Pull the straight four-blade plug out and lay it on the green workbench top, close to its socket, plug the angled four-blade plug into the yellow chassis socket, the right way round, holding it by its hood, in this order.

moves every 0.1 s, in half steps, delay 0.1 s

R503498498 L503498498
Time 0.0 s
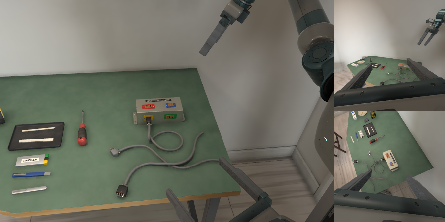C542 R540632480458591504539514591128e620590541 L521635348447508585584487553128e595704279

hold
R502500499
R497506499497504499500
R495512499493506497500e484518505
R490520499491510496500e476530507
R486526499487512494500e472536507
R483534499486514492500e467540508
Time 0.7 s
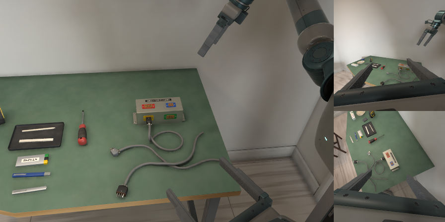C542 R539633480459591503542516589128e618592542 L521635348447508585584487553128e595704279

R479542496483516491500e461546505
R477550493482518490500e456552505
R472558489483520487500e447558506
R470564485482522485500e440560501
R466570478483524482500e429564498
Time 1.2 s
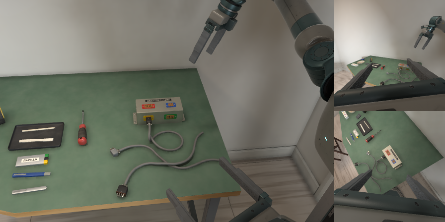C542 R534643479466594496553523582128e611601543 L521635348447508585584487553128e595704279

R465576472483524480500e423566495
R464582468485524479500e414566488
R465588460488524477500e410568481
R465590456491526477500e405564477
R465594449495524475500e400560469 Le503498501
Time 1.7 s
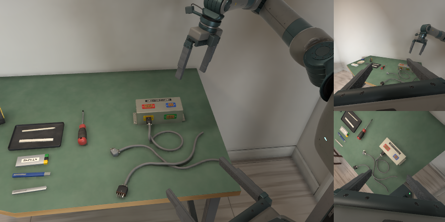C542 R526659474478597489569523568128e596614542 L521635348447508585583487553128e595704279

R467594445499524475500e396552462
R470592441505522476500e390544451
R472590440510522478500e388536445
R473588442516522479500e391528441
R475586445519520482500e390520433
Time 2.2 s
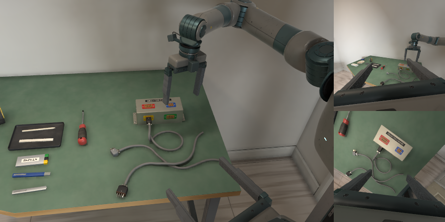C542 R519679463495599491583509555128e575625534 L521635348447508584583487553128e595704279

R475580450524520486500e395514429
R476574456528518488500e397506424
R476566463533516492500e400494422
R476560472536516497500e405486419
R473550481538516501500e412478418
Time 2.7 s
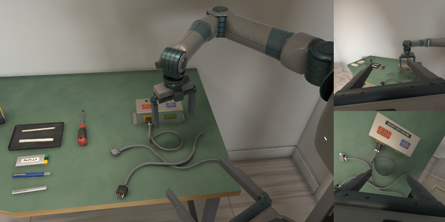C542 R513696453507599508590491542128e553628520 L521635348447508584583487554128e596704279

R471540490538514505500e419476415 Le502498503
R467532499540514509500e426474414
R465520507540512513500e432466417 Le507498503
R463514512540512516500e440462422
R462506518539510519500e448462424
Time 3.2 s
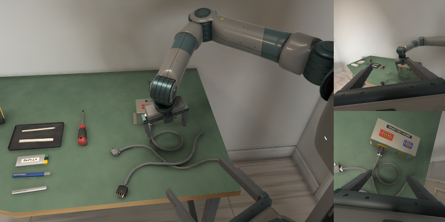C542 R506705451506594534594483529128e537622503 L521635348447508585584487553128e596704279

R459494522536510518500e453464425
R459488524535508519500e461462435
R461484525531506521500e467464436
R463482524528506520500e472466445 Le501500502
R466480520525504518500e477468449
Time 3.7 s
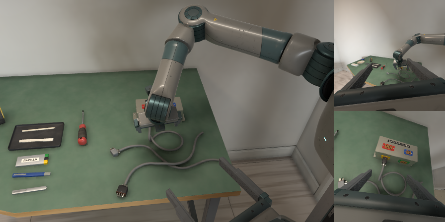C542 R498705455498582557598490518128e528614489 L521635348447508585583487553128e595704279

R469478518521504516500e481472456
R477482516517502513500e485478463
R482482513512502512500
R489488509508502509500
hold
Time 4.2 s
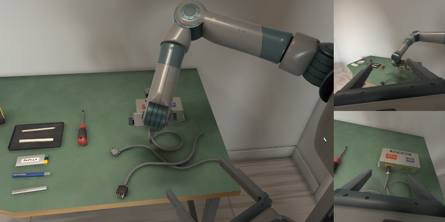C542 R492702459491572568599498515128e524609481 L521635348447508585584487553128e595704279

hold
R500496500
R502496499
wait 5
R504496500
hold
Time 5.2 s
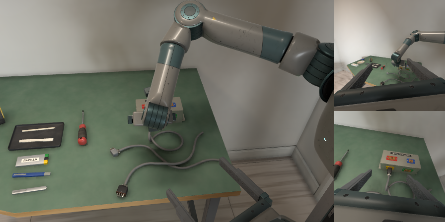C542 R491701460490571570599500514128e524608481 L521635348447508585584487553128e595704279

hold
hold
R501500502502500499460
R502514511502500499460
R500530523500500500460
R498546536500500500460
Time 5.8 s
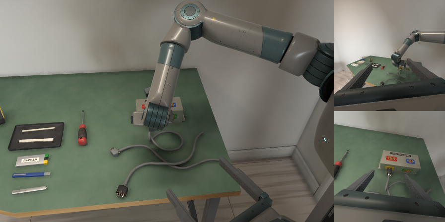C542 R491701460490571570599500514095e524609481 L521635348447508585584487553128e595704279

R496552544500500500460
R496550544500500500484
R497540539e512542528 Le499500503
R499526526e511538526
Re507526517
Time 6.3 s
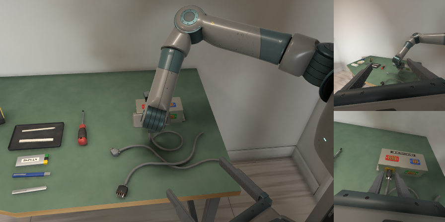C542 R490711468491571570599499514040e525615485 L521635348447508585584487553128e595704279

hold
R503500501501498502460
R502498499
R503498501500500500500
hold
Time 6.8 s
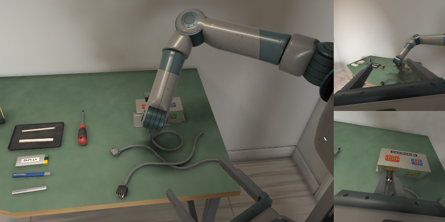C542 R490713470490571570599500515020e526618487 L521635348447508585584487553128e595704279

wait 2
R504498491
R506498483
R507498468500498500500
R507498456498496501500
R498498457497486499500
R488500468497474499500 L504498495
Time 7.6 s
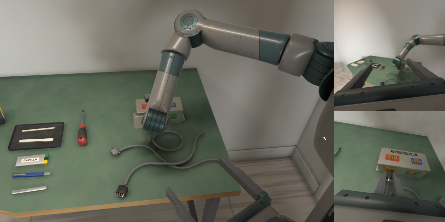C542 R490713468489570571599500515020e525619485 L521635349447508585584487553128e595704279

R478502490500462500500 L502498499
R471502498500456500500
R469502499500452500500e516506535 L501498502
R469502499500452500500e524518544 Le496502500
R468502498500452500500e528526551 Le498502501
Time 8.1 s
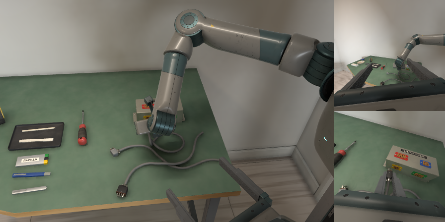C542 R485713464473571565592500539020e526618487 L521635348447508585584487553128e595704279

R471504498500456500500
R478514499499466503500 L503498501
R486526499499476503500
R495526499
R497514499500494500500
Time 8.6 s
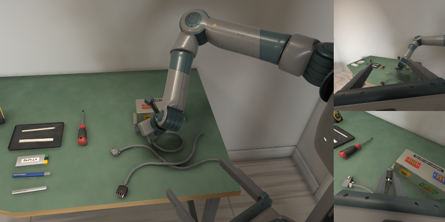C542 R480716464456571555578500563020e531622495 L521635348447508585584487553128e595704279

hold
hold
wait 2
R502500499
R502504499
R502508499
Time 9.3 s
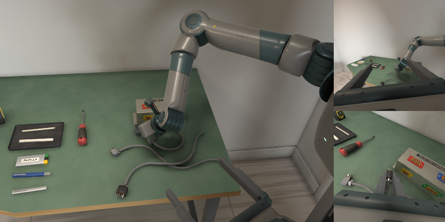C542 R479718464454571554576500565020e531623495 L521635348447508585584487553128e595704279

R503508501
R503508501
R503508501
R502510499
R500510500
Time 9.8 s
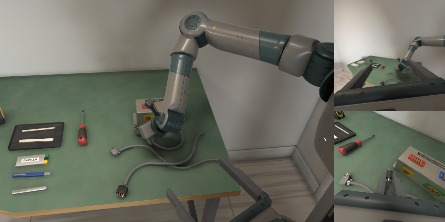C542 R480720464455571554576500565020e531624495 L521635348447508585584487553128e595704279

R502498499
hold
hold
hold
hold
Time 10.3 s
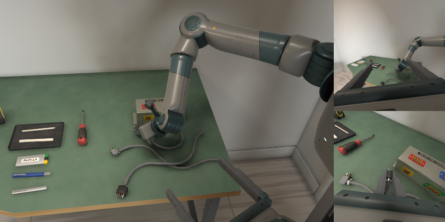C542 R480720464455571554576500565020e531624495 L521635348447508585584487553128e595704279

hold
R500498500501500502511 L508508521497502499500
R502494499 L510520545495502499500
R506476494 L516534579490504499500
R508452486500500500500 L521546602487506498500
R500436461495502496500 L525554620485508498500
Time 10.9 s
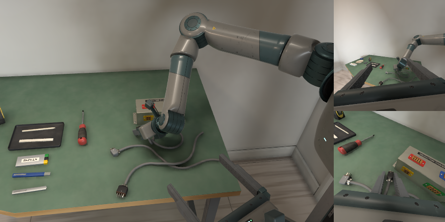C542 R480719463454571554576500565031e531624495 L522638354448511585584488553128e594705282

R486434434490504492506e482462469 L528558625484508496500e485518576
R464452405483506487500e466468443 L527558628484508496500e484518584
R446472385478506483503e461480426 L527558628484510496500e485516585
R435488375474508480500e456496414 L528560630484510496500
R432496378474508480500e460502410 L528560630482510497500
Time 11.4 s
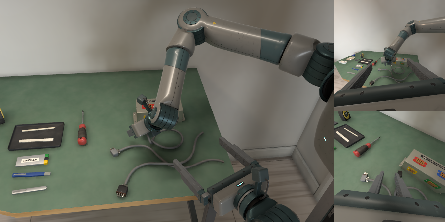C542 R475709450460577549578500563040e527618488 L527650380453521586587492549128e592709298

R441506396476506484500 L528560630482508497500
R450516423481504488500 L528560630482508497500
R464528459 L528558630484508496500
R478534487495500499503 L528558630484508496500
R489526502 L528558630484508496500
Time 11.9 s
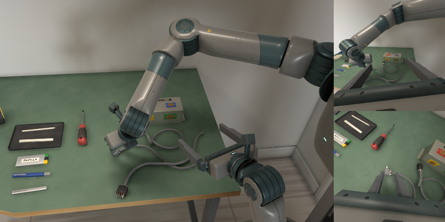C542 R463711431472588539581499559040e520620474 L532663407459533585589495545128e591711316

L527558628483510499500
L529558627483510499500
R502498499500500500500 L528558625485510498500e478482562
L526558626484508496500e459470545
L523562626484508496500e435454524
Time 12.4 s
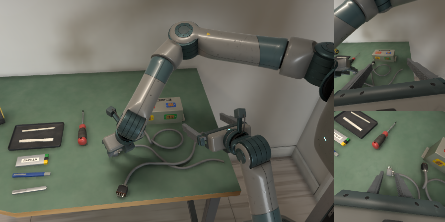C542 R461715431472588538581500559043e520622473 L537675435465544583592498539128e590710332

L516570621486506496500e435450520
L507580614489506497500e439452515
R503498498 L496590603e461466521
L484594591497502499500e465468516
L479586571e476478514
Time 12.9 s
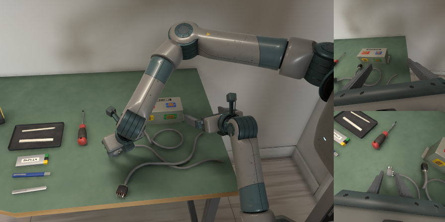C542 R461715431472588538581500559043e520622473 L540691460470553580594500535128e579702338

L482568552500500500500e477478509
L488542530e484486505
L494520513
hold
hold
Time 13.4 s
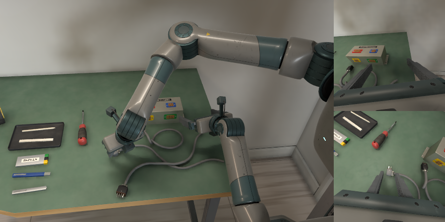C542 R462715431472588538581500559043e520622473 L536704471470553579594500535128e575698340

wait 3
L502496496
hold
hold
L503496498
hold
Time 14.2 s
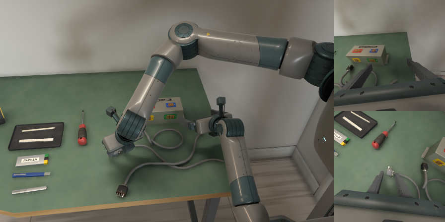C542 R462715431472588538581500559043e520622473 L536704471470553579594500535128e575698340

hold
R500504500500500500480
R498510504
R496516505
R496516505
R498512504
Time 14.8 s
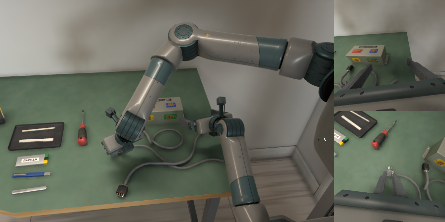C542 R461717432472588538581500559023e520623473 L536704471470553579594500535128e575698340

hold
hold
hold
R502498499500500500477
hold
hold
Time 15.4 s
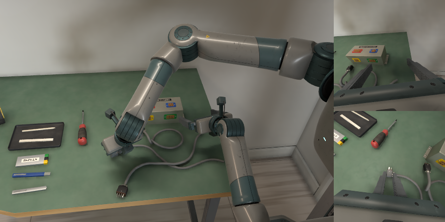C542 R460719432472588538581500559023e520624473 L536704471470553579594500535128e575698340

hold
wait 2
R503474498
R503450498
R507422500501502502500
R515410510500506500500e507452519
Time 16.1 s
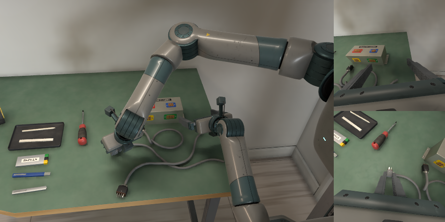C542 R460714432472588538581500559020e521623473 L536704471470553579594500535128e575698340

R541420529500518500500e513456534
R566440552500530500500e520464546
R587466569502538499500 Le497500499
R601482580501544497500e532490565
R606488584501548497500 Le500492500
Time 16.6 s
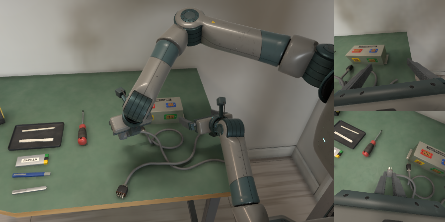C542 R471702441478588542589501545020e524614482 L536704471470553579594500535128e575699340

R607498583501548497500
R594508579501542497500
R577526571501534497500
R547542556502522499500
R523550542
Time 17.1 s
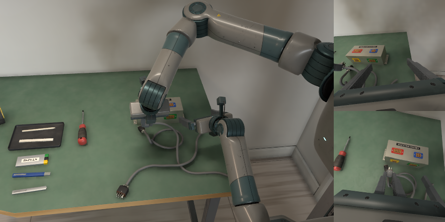C542 R489703457491589546598500518020e532614496 L537704471470553579594500535128e575698340

R506544534
R500532528
R500516519
hold
hold
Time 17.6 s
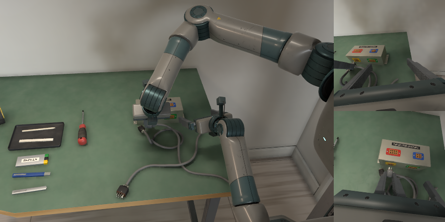C542 R491711463493588547599500514020e534619500 L536704471470553579594500535128e575698340

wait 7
R502496496
hold
hold
hold
hold
R502498503497500499500
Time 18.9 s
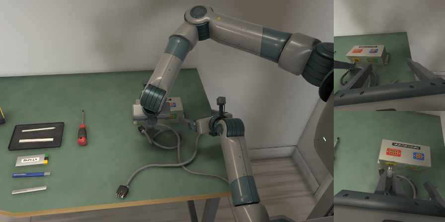C542 R490711463493588547599500515020e534619500 L536704471470553579594500535128e575698340

R502496508
R500496512497500499500
R501496513
R501498513
R501498513
